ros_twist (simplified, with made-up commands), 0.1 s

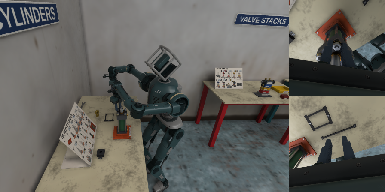R 332 -378 249, 1 -1 -100, -51 -86 0, 25. L 385 -97 228, -1 0 -100, -96 -26 1, 21. Base. Camera 746 963 967, -43 -76 -48, -88 47 5

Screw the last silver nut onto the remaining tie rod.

right_twist: {linear: {x: 0.000, y: 0.000, z: 0.000}, angular: {x: 0.00, y: 0.00, z: 0.00}}
right_gripper: {position: 0.025}
left_twist: {linear: {x: 0.000, y: 0.000, z: 0.000}, angular: {x: 0.00, y: 0.00, z: 0.00}}
left_gripper: {position: 0.024}
cmd_vel: {linear: {x: 0.000, y: 0.000}, angular: {z: 0.00}}
